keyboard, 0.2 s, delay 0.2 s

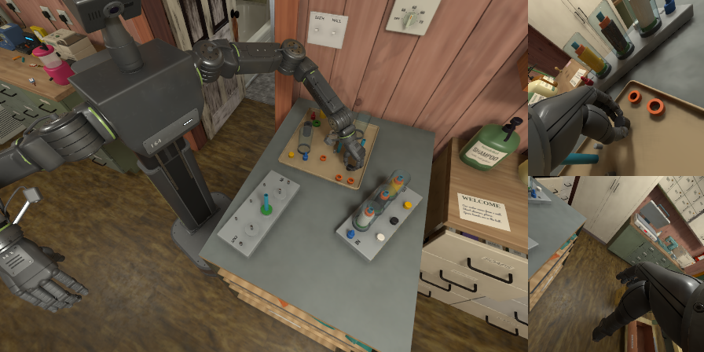R -401 477 111, 0 100 0, 75 0 -67, 81, tips 13 -10 103, 18 89 104, 3 90 105, -11 90 102, -24 88 86. L 312 757 577, 0 100 0, -73 0 69, 17, tips 13 -24 105, 20 -54 105, 5 -54 106, -8 -34 53, -18 -33 48. Base. Camera 1651, -3 81 58, 100 4 0

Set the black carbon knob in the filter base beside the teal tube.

L> a38 r15 s14 e8 x15 thumb 0 -2 -1 index 0 2 0 ring 0 0 -2 little 0 0 -2
